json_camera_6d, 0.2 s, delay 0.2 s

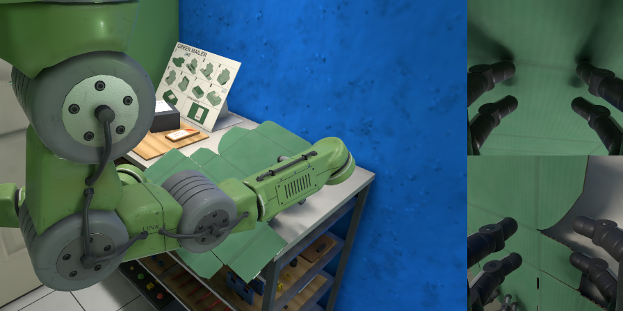R 134 72 941, -22 25 94, 69 72 -3, 46, tips 18 -31 147, 18 31 147, -18 31 147, -18 -31 146. L -131 168 999, 44 41 80, -72 -37 58, 52, tips 19 34 147, 18 -34 146, -18 -34 147, -18 34 147. Base. Camera 1459, 6 -87 -49
{"right": {"position": [0.134, 0.072, 0.941], "rotation": [0.691, -0.645, 0.327, 0.689, 0.724, -0.029], "gripper": 0.046, "thumb": [0.018, -0.031, 0.147], "index": [0.018, 0.031, 0.147], "middle": [-0.018, 0.031, 0.147], "ring": [-0.018, -0.031, 0.146]}, "left": {"position": [-0.131, 0.168, 0.999], "rotation": [-0.536, 0.834, -0.131, -0.724, -0.373, 0.581], "gripper": 0.052, "thumb": [0.019, 0.034, 0.147], "index": [0.018, -0.034, 0.146], "middle": [-0.018, -0.034, 0.147], "ring": [-0.018, 0.034, 0.147]}, "base": [0.000, 0.000, 0.000]}

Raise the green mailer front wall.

{"right": {"position": [0.148, 0.108, 0.950], "rotation": [0.765, -0.590, 0.259, 0.571, 0.807, 0.153], "gripper": 0.046, "thumb": [0.018, -0.031, 0.147], "index": [0.018, 0.031, 0.147], "middle": [-0.018, 0.031, 0.147], "ring": [-0.018, -0.031, 0.147]}, "left": {"position": [-0.131, 0.169, 0.999], "rotation": [-0.535, 0.835, -0.131, -0.724, -0.372, 0.581], "gripper": 0.052, "thumb": [0.019, 0.034, 0.147], "index": [0.018, -0.034, 0.146], "middle": [-0.018, -0.034, 0.147], "ring": [-0.018, 0.034, 0.147]}, "base": [0.000, 0.000, 0.000]}
